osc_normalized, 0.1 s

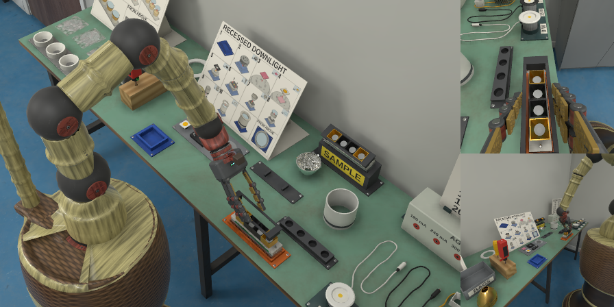R 359 -274 917, -16 -67 -72, -97 22 1, 49. Base. Camera -492 -838 2287, 54 40 -74, 59 -81 -1

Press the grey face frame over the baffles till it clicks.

[-0.005, -0.020, -0.027, -0.004, 0.003, 0.006, 0.38, 0.000, 0.000, 0.000]
